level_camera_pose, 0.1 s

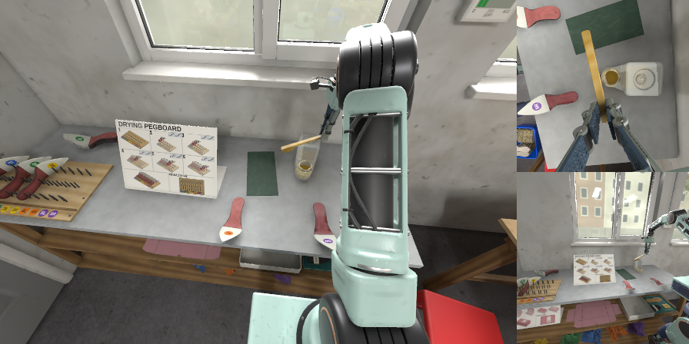R 243 487 618, -7 100 -3, -1 3 100, 13. Base. Head 6 49. Camera 764, 0 75 66, 100 0 0
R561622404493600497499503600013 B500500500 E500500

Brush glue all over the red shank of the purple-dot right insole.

R560622404494600497499503600009 E499500
